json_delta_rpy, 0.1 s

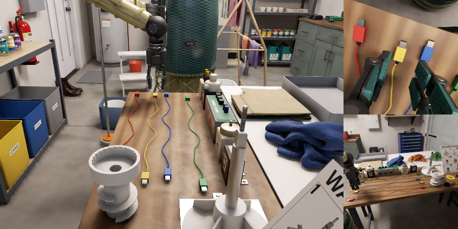R 580 -178 870, 1 0 -100, 3 100 0, 41. Base. Camera 1691 -164 1242, -90 4 -42, 4 100 2

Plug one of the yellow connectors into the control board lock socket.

{"arm": {"position": {"x": -0.4, "y": -0.6, "z": -3.1}, "grip": 0.33}}
